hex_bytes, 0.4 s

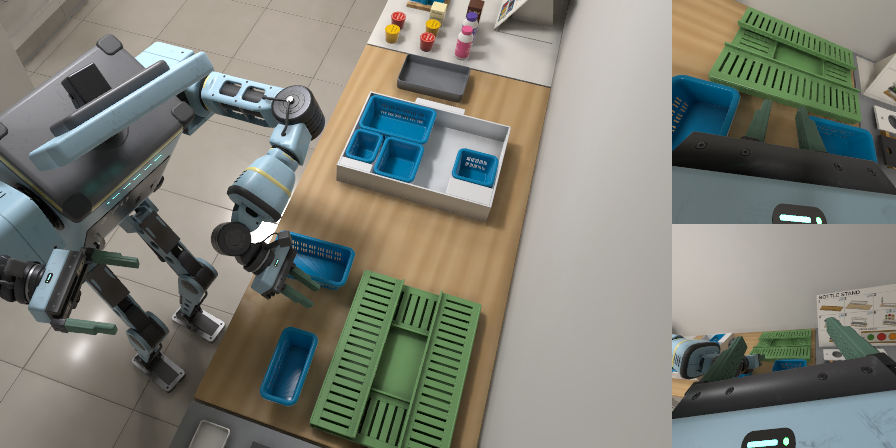R -331 862 456, 99 7 -10, -10 -2 -100, 110. L -36 1137 605, 76 58 -29, -29 -9 -95, 34. Base. Camera 1258, 1 82 57, 100 -2 0

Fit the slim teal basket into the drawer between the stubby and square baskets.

8008008008008008000006A7A618B38018237F0B03800800800
